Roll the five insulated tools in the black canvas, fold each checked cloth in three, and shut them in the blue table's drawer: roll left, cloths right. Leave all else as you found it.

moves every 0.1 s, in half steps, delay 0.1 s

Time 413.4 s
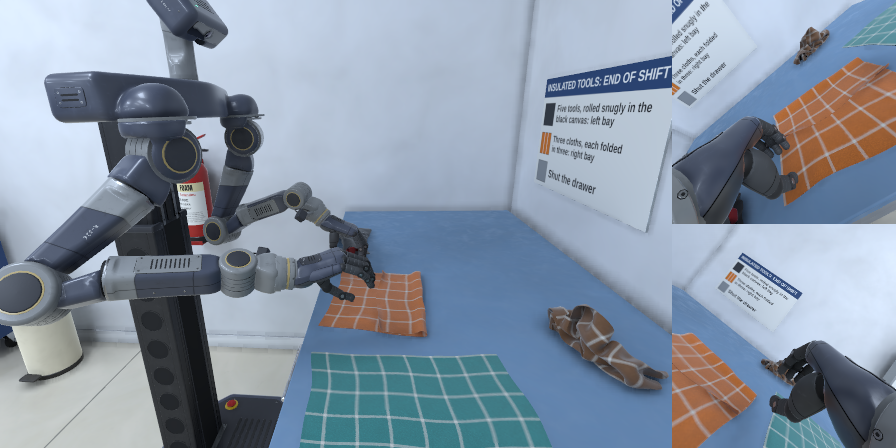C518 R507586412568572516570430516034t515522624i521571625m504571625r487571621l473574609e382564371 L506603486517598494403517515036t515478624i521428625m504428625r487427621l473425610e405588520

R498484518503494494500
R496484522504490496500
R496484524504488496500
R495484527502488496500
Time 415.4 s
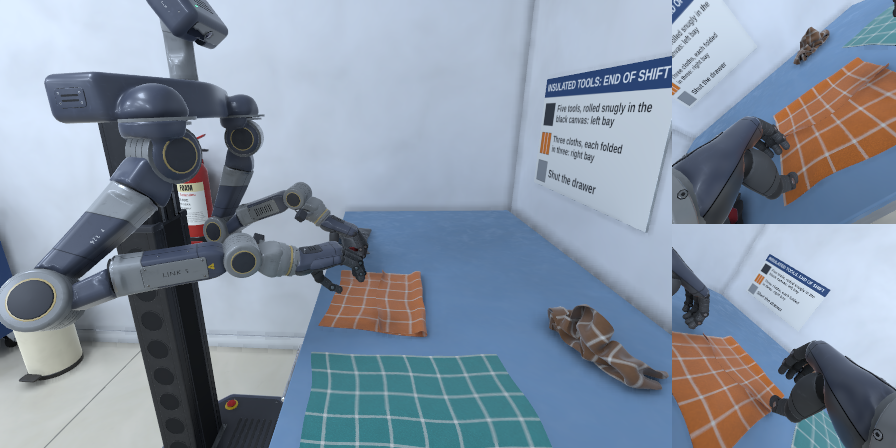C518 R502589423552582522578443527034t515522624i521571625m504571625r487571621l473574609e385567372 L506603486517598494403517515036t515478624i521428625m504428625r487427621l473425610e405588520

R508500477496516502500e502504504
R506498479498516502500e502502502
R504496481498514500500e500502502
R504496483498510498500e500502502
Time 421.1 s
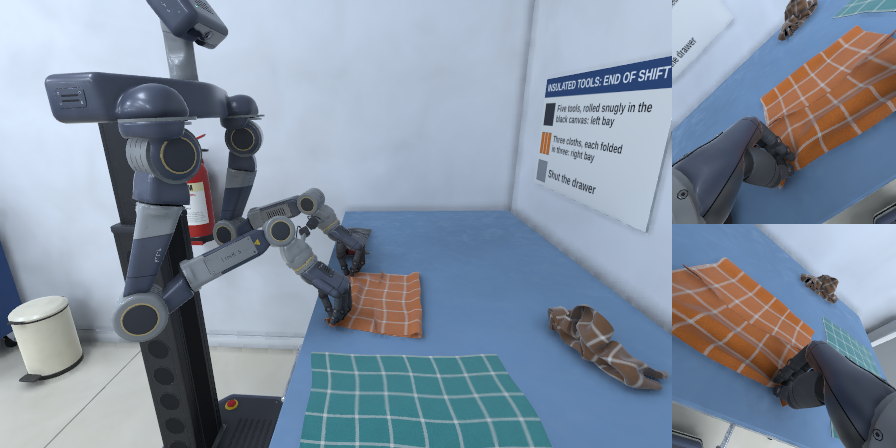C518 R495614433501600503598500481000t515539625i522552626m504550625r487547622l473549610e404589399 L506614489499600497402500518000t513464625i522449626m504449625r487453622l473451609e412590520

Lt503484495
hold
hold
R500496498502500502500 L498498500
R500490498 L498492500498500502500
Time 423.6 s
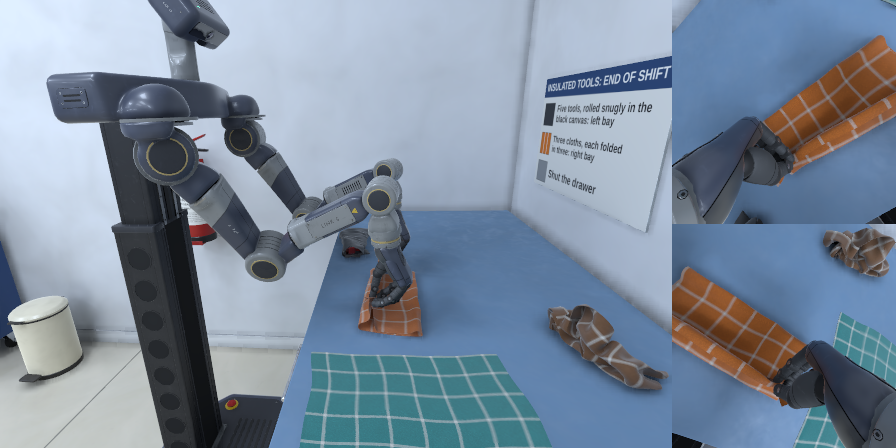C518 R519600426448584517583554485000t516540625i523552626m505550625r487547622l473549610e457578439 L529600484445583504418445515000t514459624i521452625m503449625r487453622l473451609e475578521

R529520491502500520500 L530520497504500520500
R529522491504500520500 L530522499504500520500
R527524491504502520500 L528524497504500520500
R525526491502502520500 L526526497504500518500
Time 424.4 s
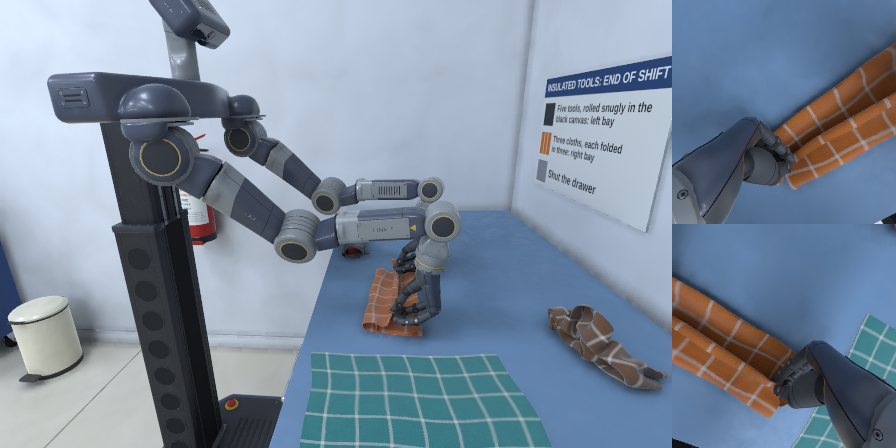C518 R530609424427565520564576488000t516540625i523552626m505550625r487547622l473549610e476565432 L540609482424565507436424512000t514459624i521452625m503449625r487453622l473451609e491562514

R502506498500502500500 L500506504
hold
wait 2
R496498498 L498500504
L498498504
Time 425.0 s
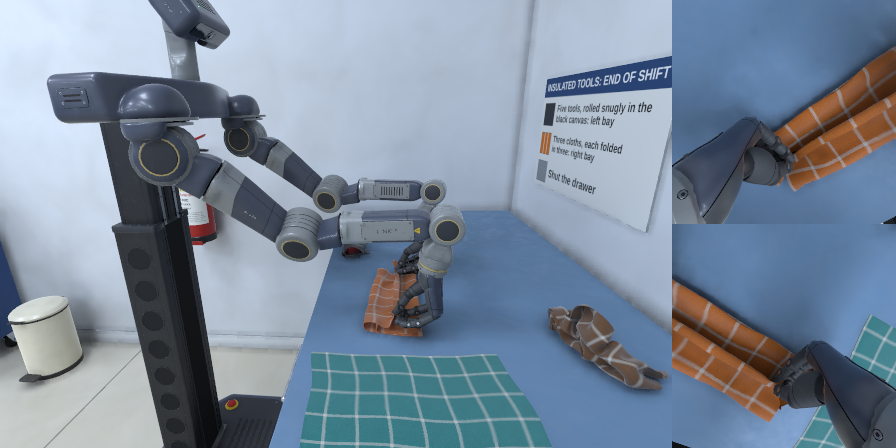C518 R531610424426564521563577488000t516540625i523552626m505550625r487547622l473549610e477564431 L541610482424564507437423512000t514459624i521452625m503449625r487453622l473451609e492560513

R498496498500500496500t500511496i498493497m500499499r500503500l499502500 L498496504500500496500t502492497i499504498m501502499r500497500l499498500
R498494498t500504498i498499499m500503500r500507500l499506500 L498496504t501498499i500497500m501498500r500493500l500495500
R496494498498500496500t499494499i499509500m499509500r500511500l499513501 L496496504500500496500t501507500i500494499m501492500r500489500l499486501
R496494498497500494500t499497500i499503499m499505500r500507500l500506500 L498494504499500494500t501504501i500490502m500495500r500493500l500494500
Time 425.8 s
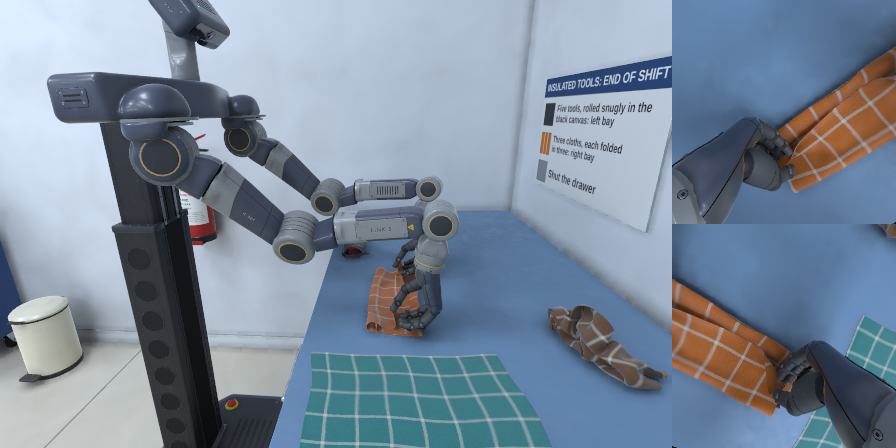C518 R531608423430569520568573487014t515532624i521562625m504561625r487561622l472562609e475566433 L541608482427569506432427513015t515467624i521439625m504438625r487439621l472437609e490563514

R506498499496500476500t500496500i500504500m500504500r500504500l500505500 L506498499496500476500t500504500i500496500m500497500r500496500l500495500
R512496499495500470500t500497500i500504500m500503500r500504500l500504500 L512498499495500470500t500504500i500497500m500497500r500496500l500496500
R518496496495500468500l500503500 L518496496495500468500
R522498496495500468500t500497500i500502500m500503500r500503500l500503500 L521496494495502468500t500503500i500497500m500497500r500497500l500497500
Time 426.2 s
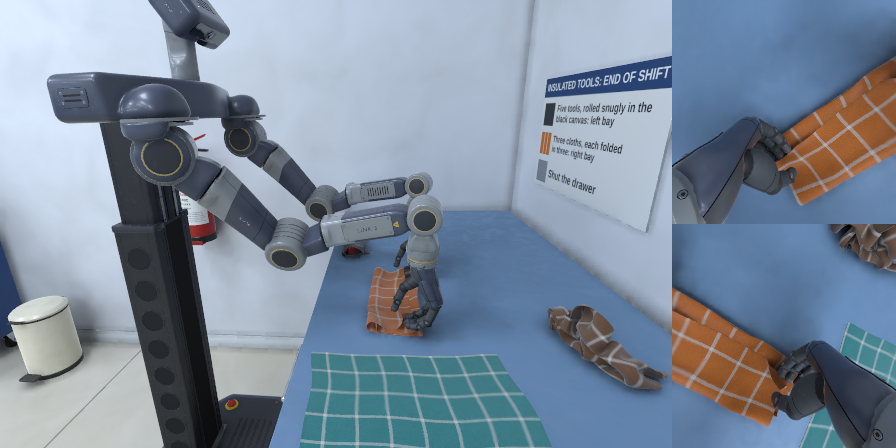C518 R533608423443580518579559485024t515527624i521566625m504566625r487567622l473569609e469571435 L543608482441580504421441514023t515472624i521434625m504434625r487433621l472431609e485569517

R523498494495500468500 L524498496495500468500l500498500
R526498495495500470500t500498500i500502500r500502500 L524498496493500471500t500502500m500498500r500498500l500498500
R527496493493500471500l500501500e482510506 L527496493493500471500
R530496495495500472500t500498500m500501500l500501500 L529496493495500472500t500502500i500499500m500499500r500499500l500499500
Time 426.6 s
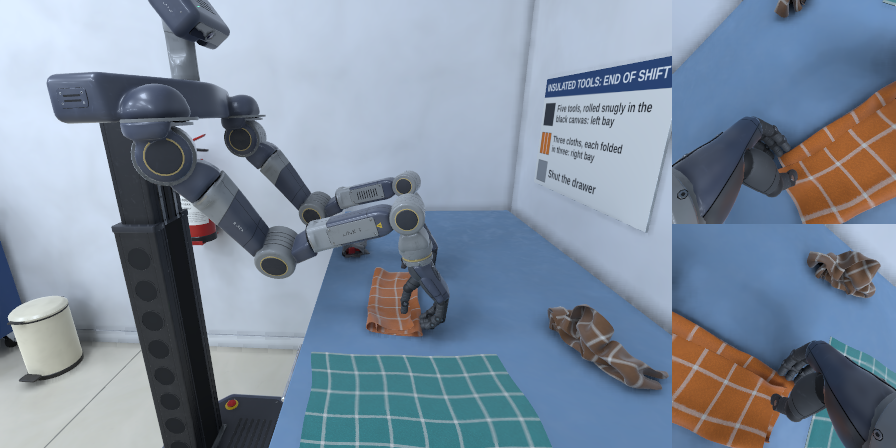C518 R540608422464592514591538483029t515525624i521569625m504569625r487570622l473571609e463576436 L550608481461592500409462517029t515475624i521431625m504431626r487430622l472428609e480574520

R528496495495500472500l500501500 L528496495495500474500m500499500
R523494494495500474500i500501500m500502500r500501500l500501500 L524494496495500474500i500498500m500499500r500499500l500499500
R519478494498500480500 L520478496494500481500t500501500
R518460496503502486500t500499500i500501500l500501500 L516460496493500487500t500501500m500499500r500499500l500499500
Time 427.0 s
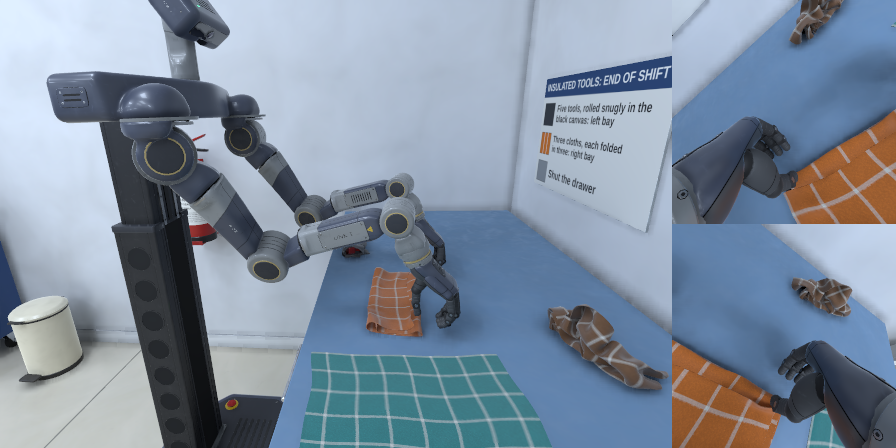C518 R547608421483598510597519482032t515523624i521570625m504570625r487571622l473573609e459578436 L557608479481598497403481518032t515477624i521430625m504430626r487429622l473427609e476577521

R512446497503502488500 L514446497493498489500
R506440497501500488500 L506440497495498490500
R496440500501500490500 L496438500497500490500
R490440501499500490500 L490440503497500490500
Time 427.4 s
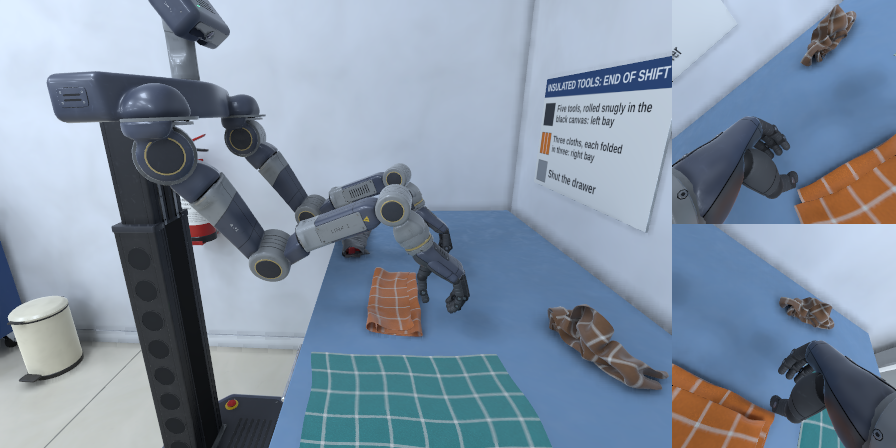C518 R550597420493599511598509482034t515523624i521571625m504571625r487571622l473573609e460577436 L561597478489599492402491518034t515477624i521429625m504429626r487428622l473426609e477576521

R484444502499500490500 L484444504497500490500
R482450504499500492500 L482452504499500492500
R484464504500500496500 L484464502500500496500e505496508
R488476501500500498500 L488476501500500498500
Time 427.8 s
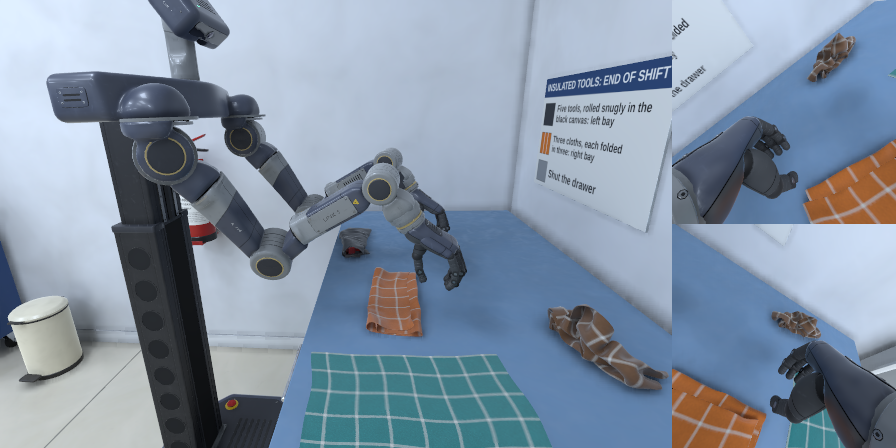C518 R548585420501599511598501482034t515522624i521571625m504571625r487571622l473573609e460577437 L558585479497599490402499518034t515477624i521429625m504429626r487428622l473426609e477576522

R494488501500500498500 L494488501500500498500
hold
hold
hold
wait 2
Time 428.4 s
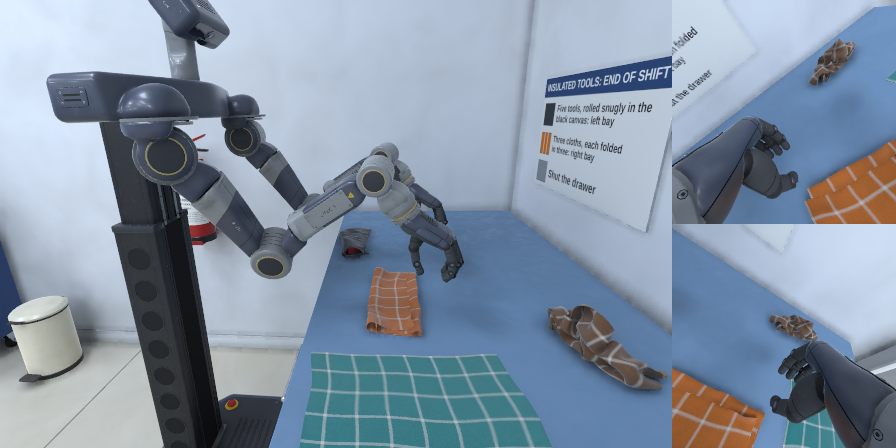C518 R547582421502599511598500482034t515522624i521571625m504571625r487571622l473573609e461576438 L557582479498599490402500518034t515477624i521429625m504429626r487428622l473426609e478576523

R496498496
hold
hold
hold
B500498500
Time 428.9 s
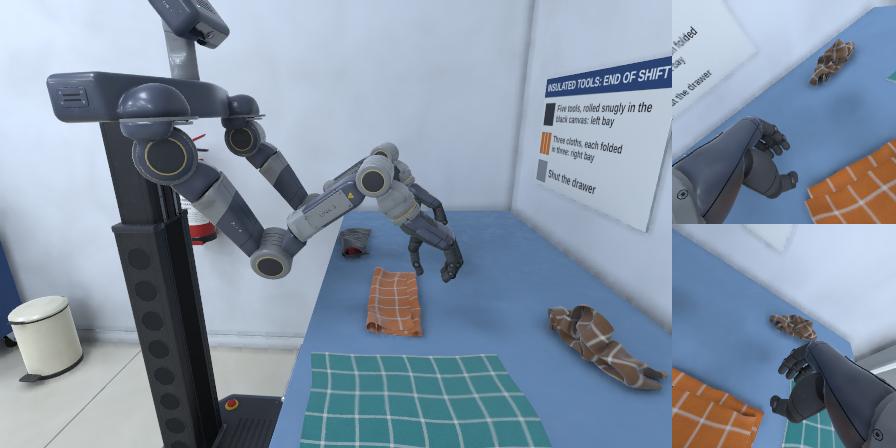C518 R547582420502599511598500482034t515522624i521571625m504571625r487571622l473573609e461577438 L557582479498599490402500518034t515477624i521429625m504429626r487428622l473426609e478576523

B500491501
B499481501
B499470501
L495496490 B499460502
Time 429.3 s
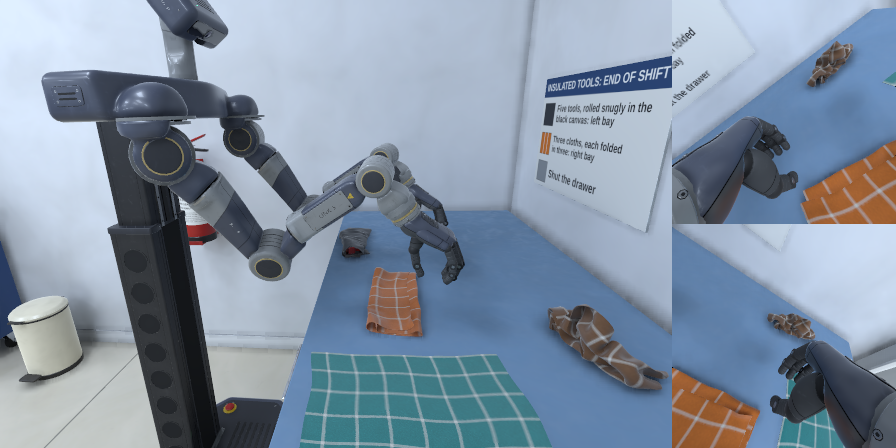C518 R546582416502599510598500482034t515522624i521571625m504571625r487571622l473573609e460577434 L557582475498599489402500518034t515477624i521429625m504429626r487428622l473426609e477576519

B499452503
R498500496500500500500 B499446503
B499441503
B499437504
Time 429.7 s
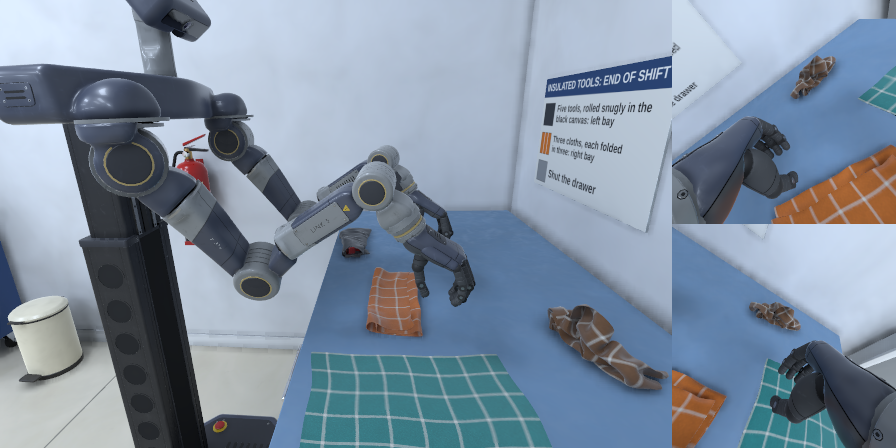C518 R544582394502599510598500482034t515522624i521571625m504571625r487571622l473573609e458577414 L554582453498599490401500517034t515477624i521429625m504429626r487428622l473426609e474576499

B499434504
B499433503
B498434503
B498436503
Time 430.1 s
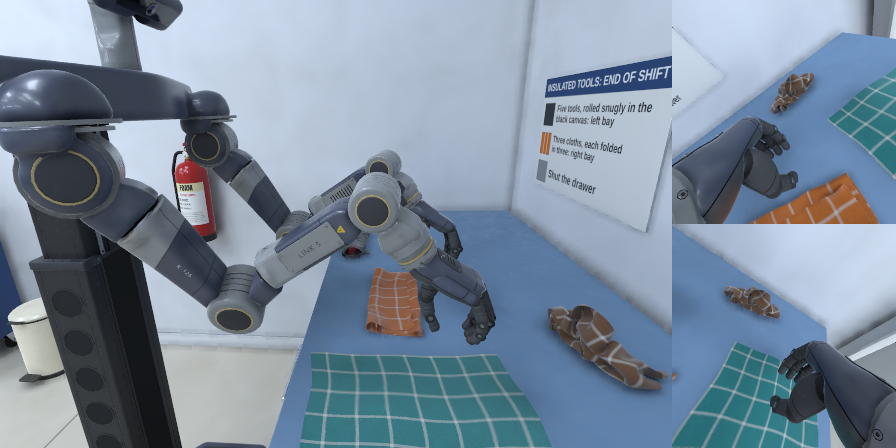C518 R541582367502599510599500484034t515522624i521571625m504571625r487571622l473573609e455577386 L550582426498599490401500516034t515477624i521429625m504429626r487428622l473426609e470576471

R498498502 B499440503
B499446503
B499453503
B499461503
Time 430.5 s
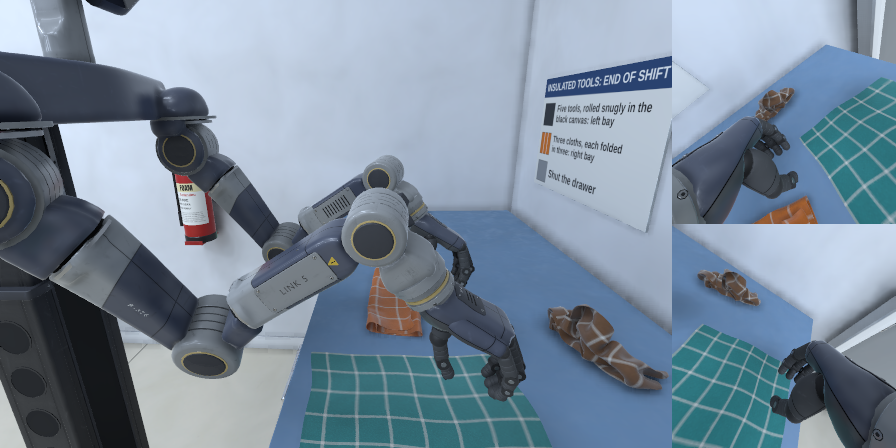C518 R539582342502599511599500485034t515522624i521571625m504571625r487571622l473573609e453576360 L547582401498600490401500515034t515477624i521429625m504429626r487428622l473426609e467576446

B500470502
B500479501
B500489500
hold
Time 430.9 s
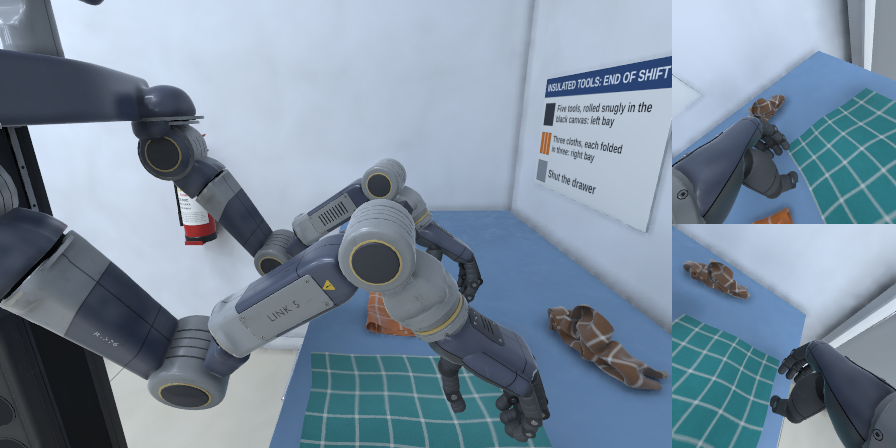C518 R538582331501599511599500485034t515522624i521571625m504571625r487571622l473573609e452576347 L546582390499600490401500515034t515477624i521429625m504429626r487428622l473426609e466576432

hold
hold
hold
hold
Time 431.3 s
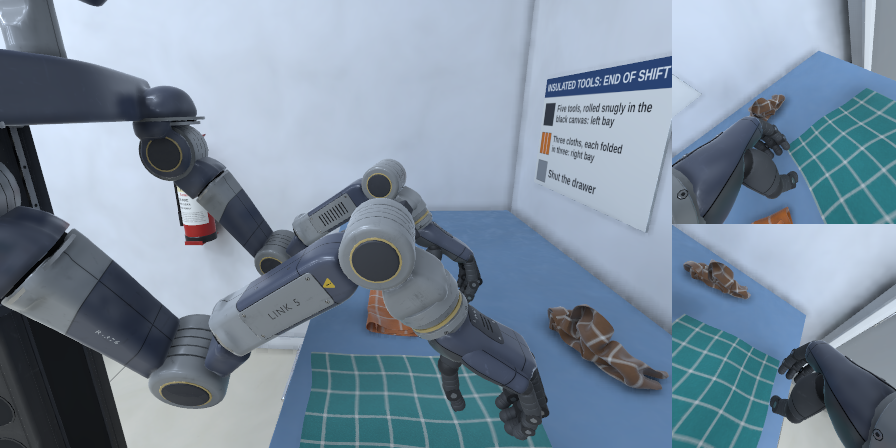C518 R538582332501599510599500485034t515522624i521571625m504571625r487571622l473573609e452576346 L547582391499599490401500514034t515477624i521429625m504429626r487428622l473426609e465576431

R498500498 L498500498
R498510500e502510500 L498510500e502510500
R498526502e502526500 L498526502e502526500
R498540500e500538500 L498540500e500538500
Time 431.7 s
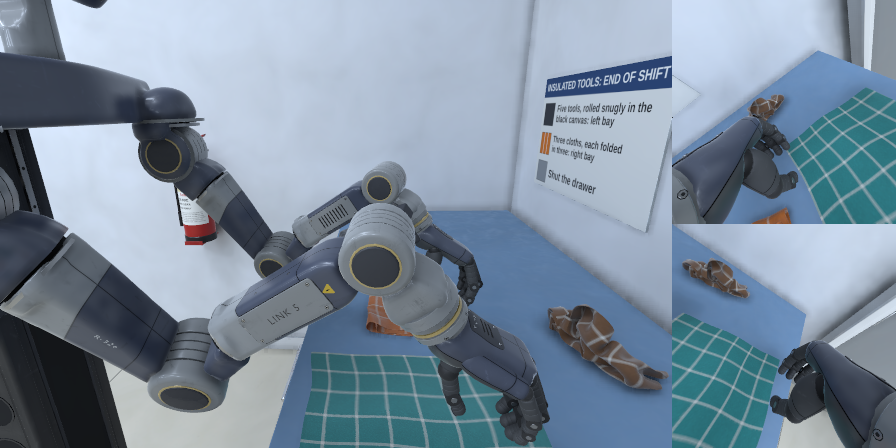C518 R538584332501599510599500485034t515522624i521571625m504571625r487571622l473573609e451577346 L546584391499599490401500515034t515477624i521429625m504429626r487428622l473426609e465577431

R498548500e496544498 L498550500e496544500
R498546500e498542498 L498546500e498542500
R498542500e500540500 L498540500e500540500
R498536500e502538500 L498536500e502538500
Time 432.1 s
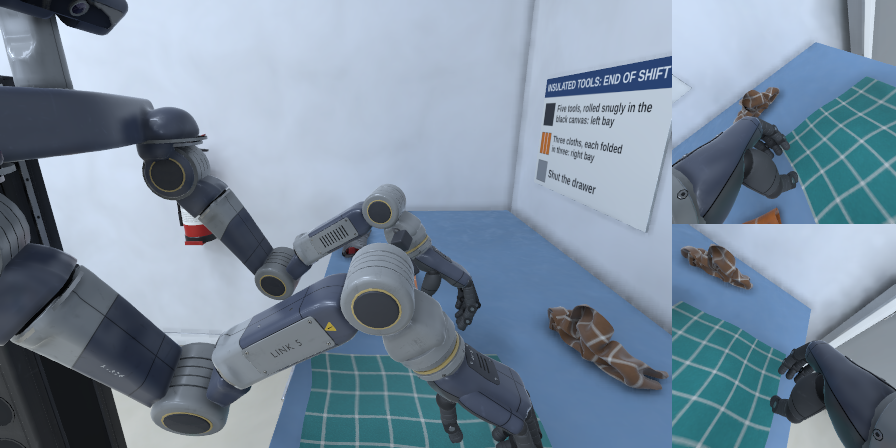C518 R538594332501599510599500485034t515522624i521571625m504571625r487571622l473573609e451587346 L547594391499599490401500515034t515477624i521429625m504429626r487428622l473426609e465586431

R498534500e504536500 L498534500e504538500
R498522498e510532501 L498524498e508532499
R498508498
hold
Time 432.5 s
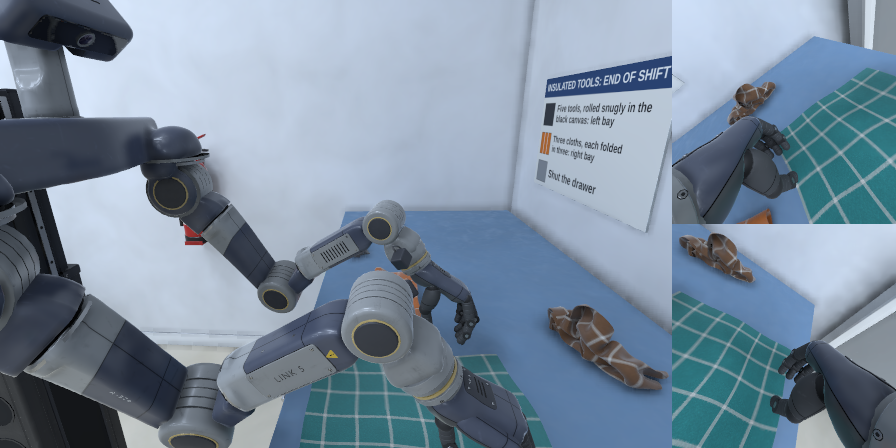C518 R538601332501599510599500485034t515522624i521571625m504571625r487571622l473573609e451595346 L547601391498599490401500514034t515477624i521429625m504429626r487428622l473426609e465594431

hold
hold
hold
R510500501 L506500502
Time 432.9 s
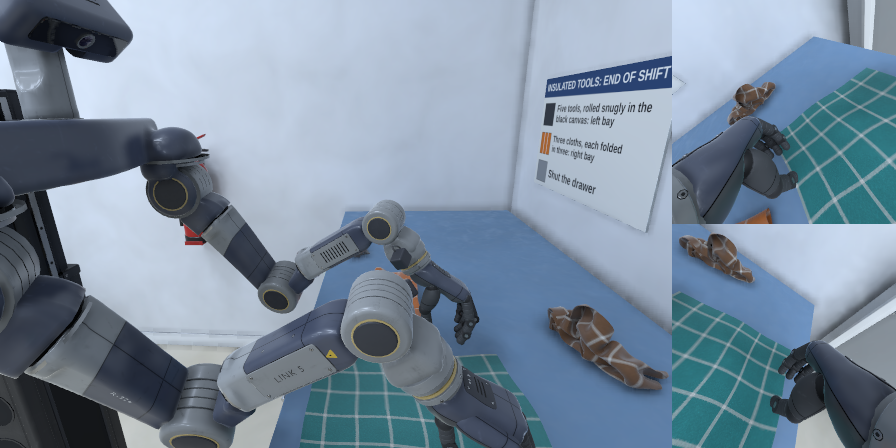C518 R538600332502599510599500485034t515522624i521571625m504571625r487571622l473573609e452595346 L546601391499599490401500515034t515477624i521429625m504429626r487428622l473426609e466594431

R522500501498498500500 L516500501502498500500
R536502500498496500500 L526500498502496500500
R550504501498496500500 L534502498502496500500
R558506502496494500500 L542506499504494500500
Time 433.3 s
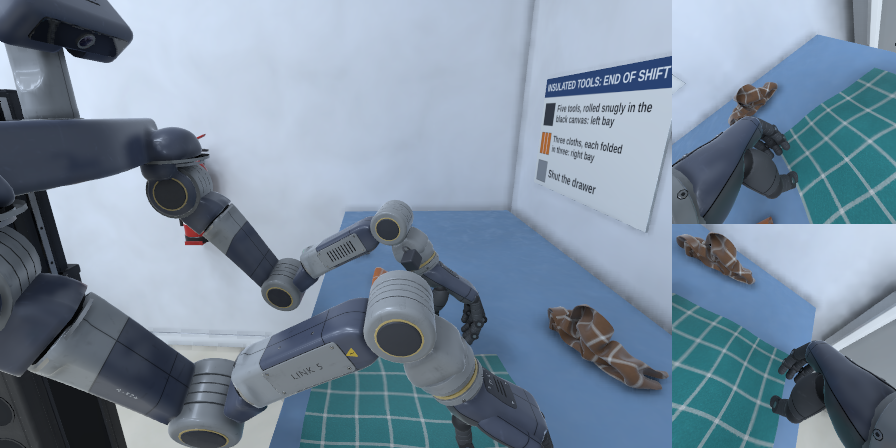C518 R545601332501600509599500487034t515522624i521571625m504571625r487571622l473573609e455593346 L551601391498600491401500513034t515477624i521429625m504429626r487428622l473426609e468593431

R562508500494494498500 L546510499506494498500
R556512500496494498500 L544510497506494498500
R548514501496494498500 L538512498504494498500
R540516499496494498500 L532516500504494498500
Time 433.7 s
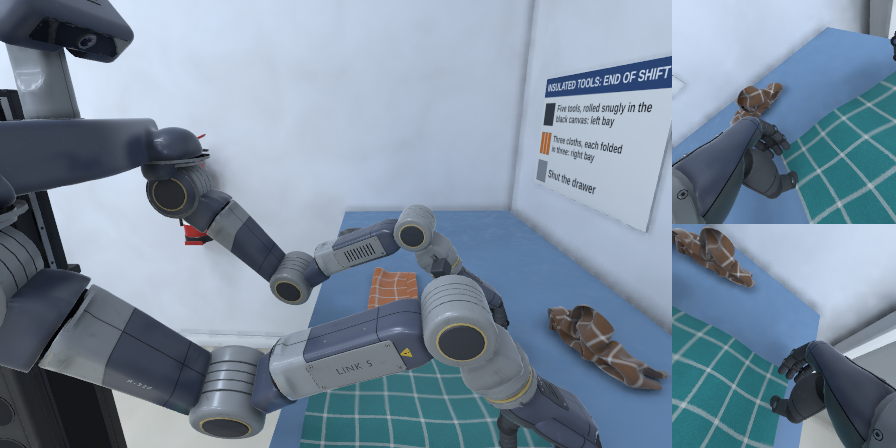C518 R558604332500600506600501492034t515522624i521571625m504571625r487571622l473573609e463587344 L561604390499600495400499508034t515477624i521429625m504429626r487428622l473426609e473588429

R534520500496494498500 L528520498504496500500
R526528498t501505500i500498500m500499500 L524526496502498500500
R518532497t501500500i500501500m500501500 L518532499
R508528497i500500501m500500501 L508528499
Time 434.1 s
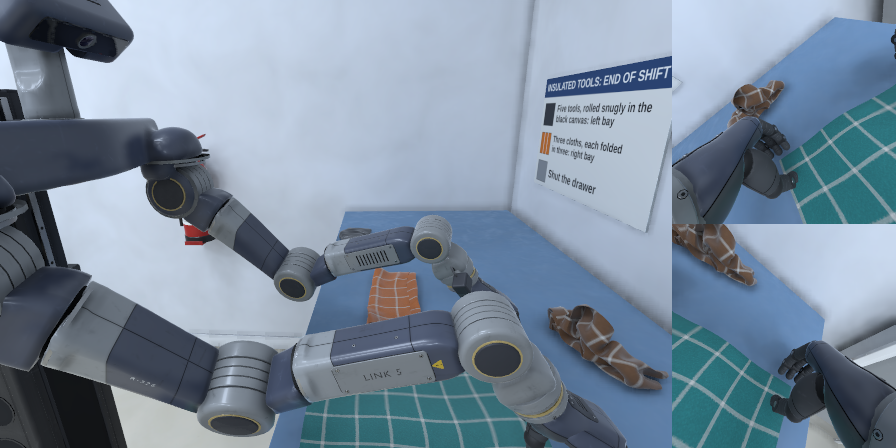C518 R565609332500600504600500495031t515525624i521570625m504571625r487571622l473573609e467583342 L568609390499600497400499506034t515477624i521429625m504429626r487428622l473426609e476585427

R500522500i500501500 L500522500
R498516500t500499500m500499500 L496516500
R498510500 L498510500
R498504500 L498504500
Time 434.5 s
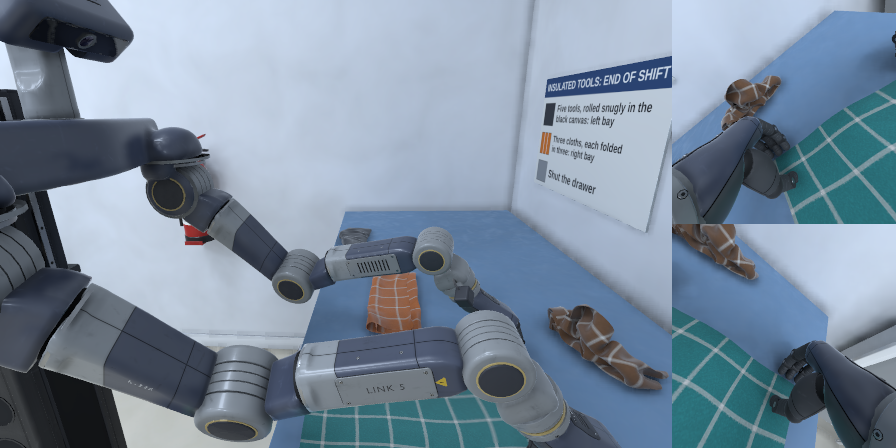C518 R566614331500600504600500495033t515523624i521571625m504571625r487571622l473573609e466584341 L568614390499600497400500506034t515477624i521429625m504429626r487428622l473426609e475586426

L498502500
hold
R498504500
Rt499500501
hold
Rt500503500i500497500m500496500r500495500l500496500 Lt500496500i500503500m500504500r500504500l500504500
R494504500t500506500i500496500m500495500l500495500 L496502500t500495500i500504500m500505500r500505500l500505500
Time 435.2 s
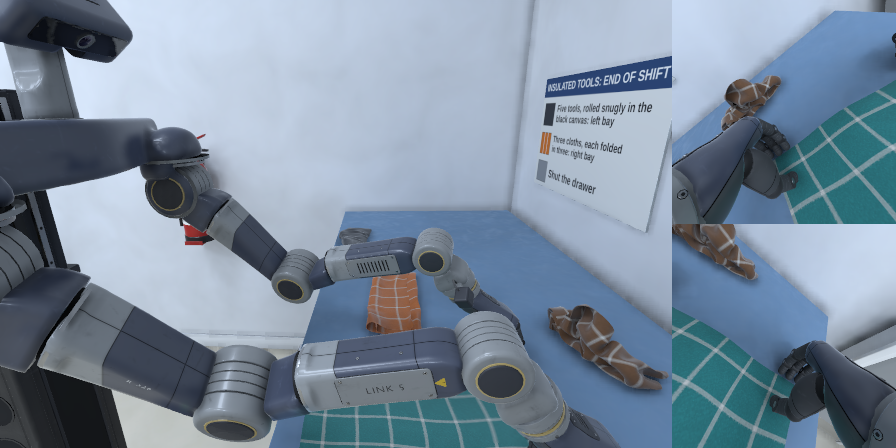C518 R566614331501600504600500495033t515523625i521571625m504570625r487571622l473573609e466584341 L568614390500600497400500506034t515478624i521429625m504429625r487428622l473427609e475586426

R492504501i500496500m500495500r500495500 L492502501i500504500m500505500r500505500l500505500
R492504501t500505500i500496500m500495500r500495500l500495500 L490502501t500496500i500504500m500505500r500505500l500505500
R492504501t500505500i500496500m500495500r500495500l500495500 L492502501t500496500i500504500m500505500r500505500l500505500
R490504501t500505500i500496500m500495500r500495500l500495500 L492502501t500497500i500504500m500505500r500505500l500505500
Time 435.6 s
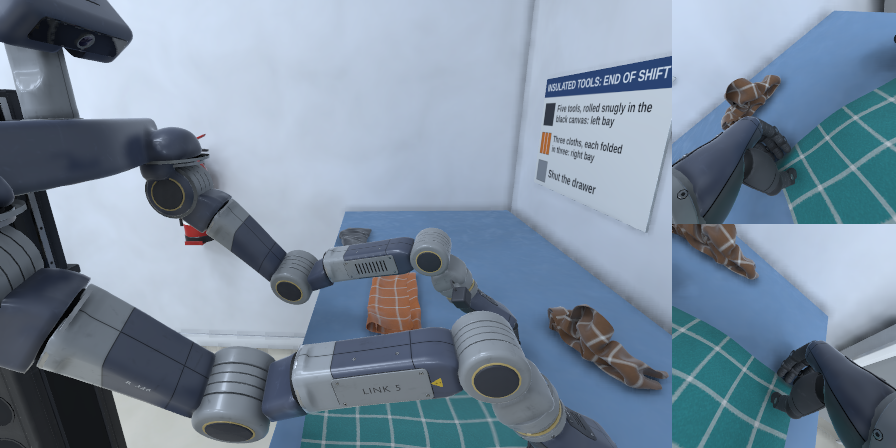C518 R565614331501600504600500495022t515528625i521566625m504564625r487564622l473567609e466585341 L567614390500600497400500506022t515472624i521434625m504436625r487435622l473434609e474586427

R490504501t500505500i500496500m500495500r500494500l500495500 L492502501t500496500i500504500m500505500r500505500l500506500
R492504501t500505500i500495500m500495500r500494500l500495500 L490502501i500505500m500505500r500505500l500506500
R492504501t500505500i500495500m500495500r500494500l500495500 L490502501t500496500i500505500m500505500r500505500l500506500
R490504501t500506500i500495500m500495500r500494500l500495500 L492502501t500496500i500505500m500505500r500505500l500506500
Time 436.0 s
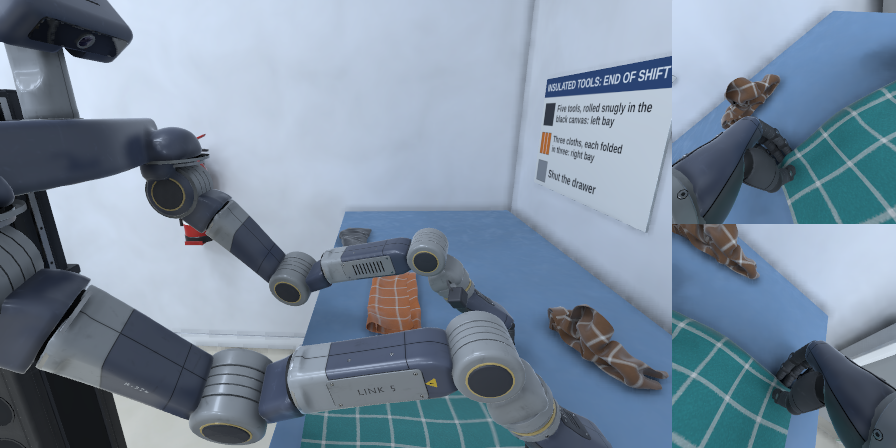C518 R564614332501600504600500495010t515534625i521560625m504557625r487557622l473560609e464586341 L566614390500600497400500506011t515467624i521440625m504442625r487442622l473441609e473587427

R490504501t500506500i500495500m500495500r500494500l500495500 L492502501t500497500i500505500m500505500r500505500l500506500
Rt500506500i500495500m500494500r500494500l500495500 Lt500496500i500505500m500505500r500506500l500506500
Rt500506500i500495500m500494500r500495500l500495500 Lt500495500i500506500m500506500r500506500l500505500
Rt500508499i500494499m500494499l500494500 Lt500494500i500506500m500506500r500505500
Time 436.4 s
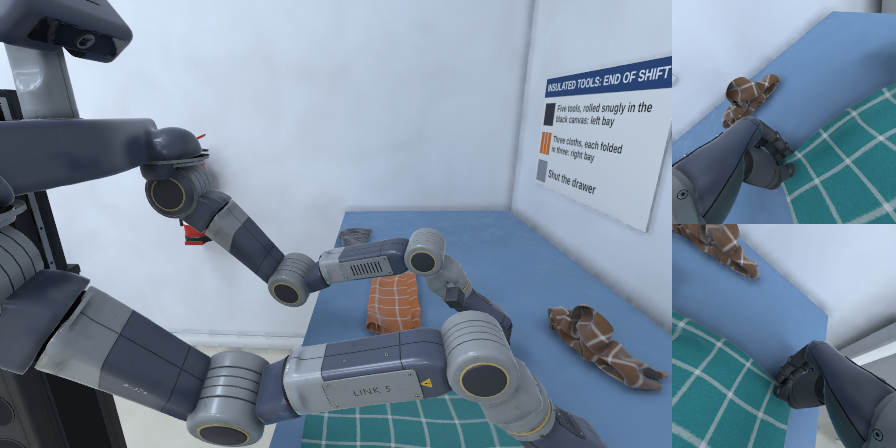C518 R563614332501600504600499495000t515538625i521555626m503552626r487549622l473554609e464587341 L565614390500600497400500506004t516465625i522445626m504446626r487449622l472449610e473588427

Rt500503499i500493499m501497499 Li499507499m500507499
Ri500493498 Lt499494498i499504498m501504498
Rt500509497i499497498m501496498 Lt499489496i499507497m501504498
R496506498t501515496i499495498m500494498 Lt500483495i499509497m501504498
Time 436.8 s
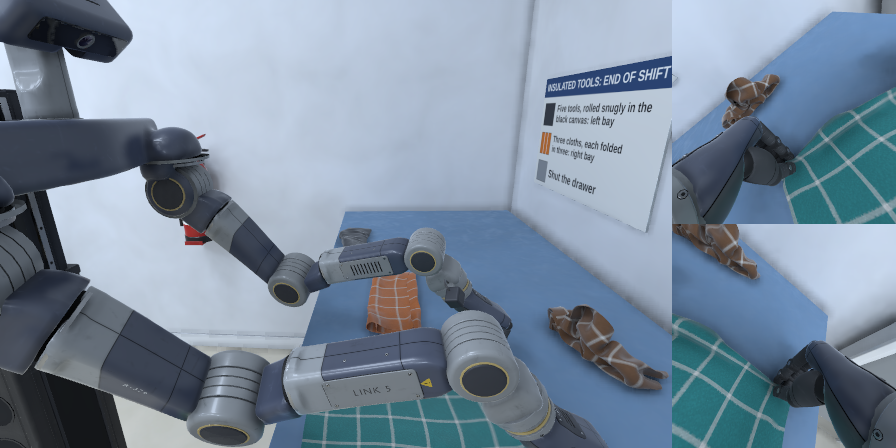C518 R563614332501600504600499495000t515537626i522551626m504551627r487547622l473549610e464587341 L565614390500600497400500506000t516464625i521450626m504452626r487453622l472451610e473588427

Rt501519494i499493497m500493497 Lt500481494i499509497m500505498
Rt501518494i499491497 Lm500504498
R496504498 L496502502
R494500496 L496498502500498498500
R492492495502500498500 L492490501498498496500
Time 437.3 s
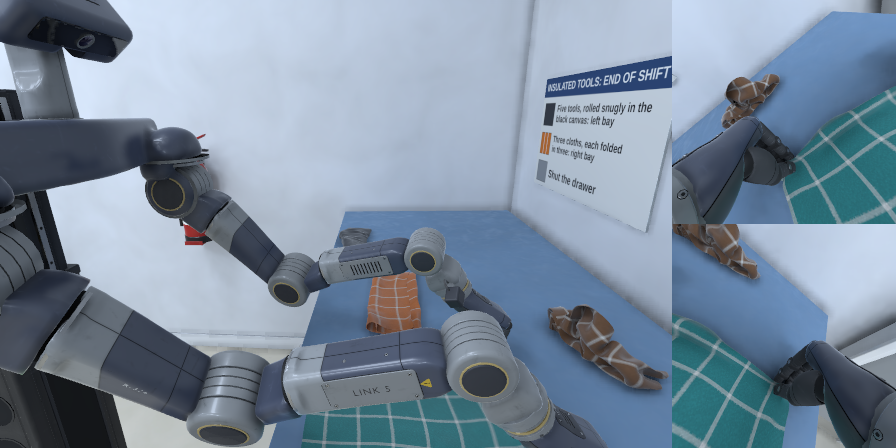C518 R563614332501600504600499495000t515540626i522553626m503549626r487547622l473549609e464587341 L565614390500600496400500506000t516463625i521449626m504452626r487453622l472451610e473588427

R488482495504500496500 L488482501496500496500
R484474497504500496500e495502508 L486474501496500494500
R480472497502500494500 L482470501495500492500
R478472497501500490500 L476472502497500492500
